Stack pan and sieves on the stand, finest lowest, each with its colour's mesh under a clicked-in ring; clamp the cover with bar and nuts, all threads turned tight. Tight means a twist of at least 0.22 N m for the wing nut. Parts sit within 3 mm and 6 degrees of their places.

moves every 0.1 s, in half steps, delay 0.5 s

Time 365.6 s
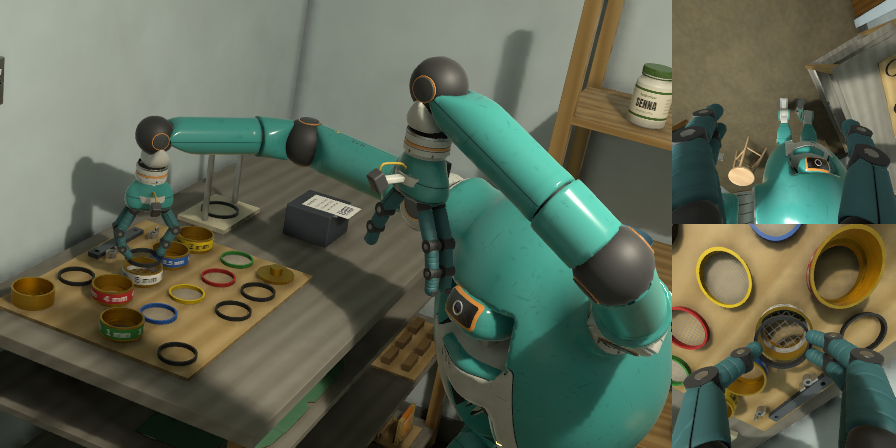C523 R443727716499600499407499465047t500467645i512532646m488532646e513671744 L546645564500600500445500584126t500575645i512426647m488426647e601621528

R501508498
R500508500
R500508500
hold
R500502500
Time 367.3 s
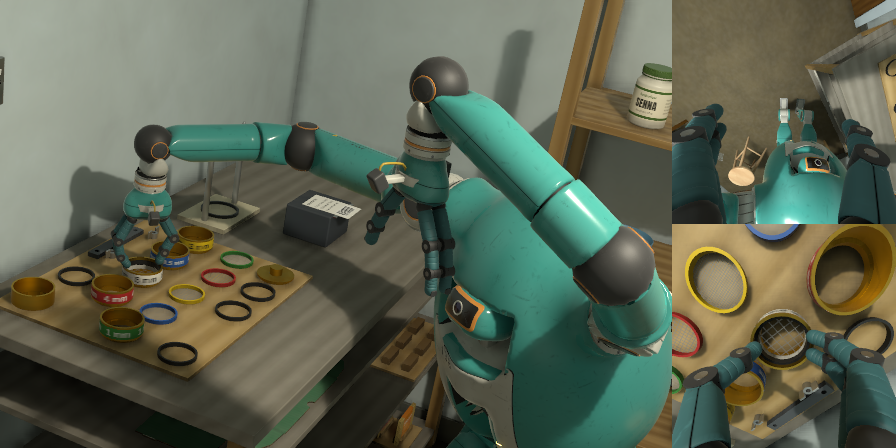C523 R443731715499600500406499465052t500465645i512534647m488534647e512673744 L546645564500600500445500584126t500575645i512426647m488426647e601621528

R550500522t500502500i500498500m500498500e537444535 Le500500500
R545506519t500507498i500494499m500494499e534442529
R529512510t500520494i500485496m500485496
R512510502t500501500i500499500m500499500
Rt500495502i500503501m500503501
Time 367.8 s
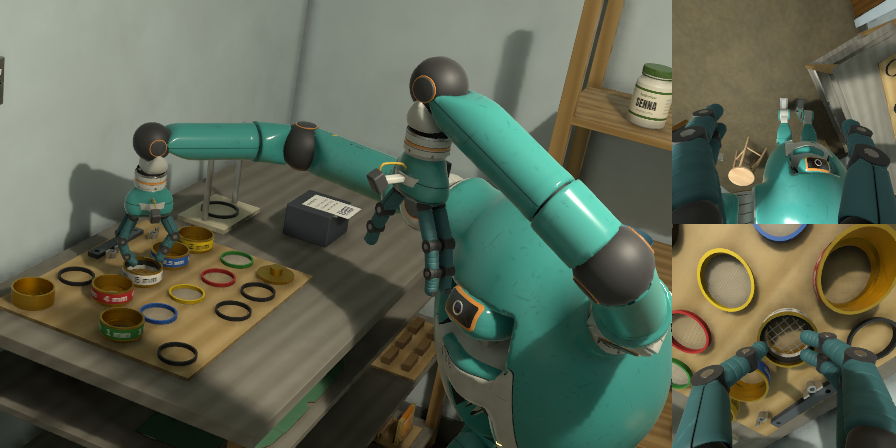C523 R446730716503600501407503465032t500475645i512524646m488524646e513671745 L545645564500600500445500584126t500575645i512426647m488426647e601621528

R500500500
hold
hold
hold
Rt500514500i500495500m500518500
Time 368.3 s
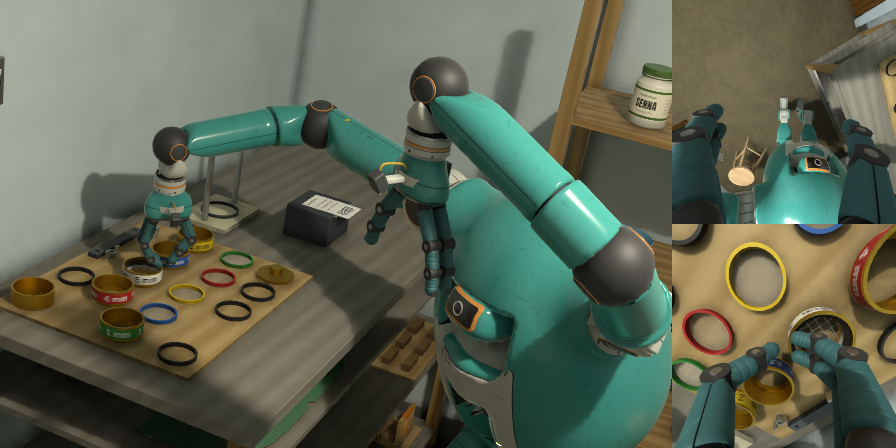C523 R453731719503600501407503465021t500481644i512519645m488519645e518662749 L545645564500600500445500584126t500575645i512426647m488426647e601621528

Rm500524502
Rm500525502
Rm500523499
Rm500519499
Rm500516498
Rm500511499
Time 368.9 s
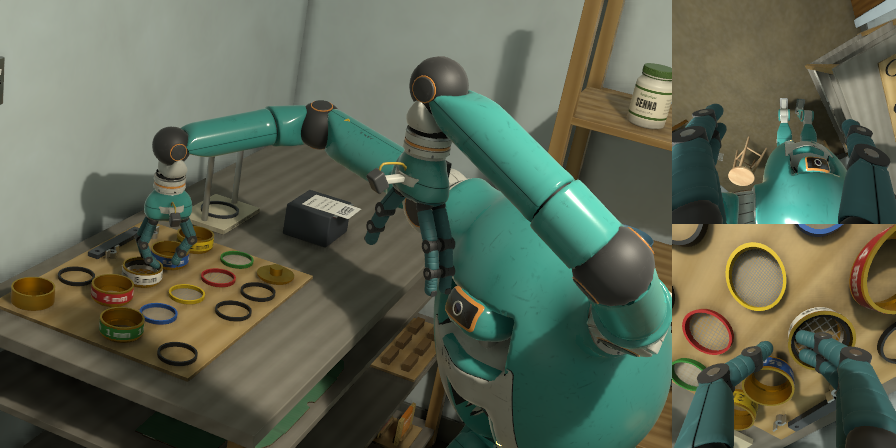C523 R453731719503600501407504465023t500486646i512519646m488534647e518663749 L546645564500600500445500584126t500575645i512426647m488426647e601621528

Rm500508499
Rm500505500
hold
hold
hold
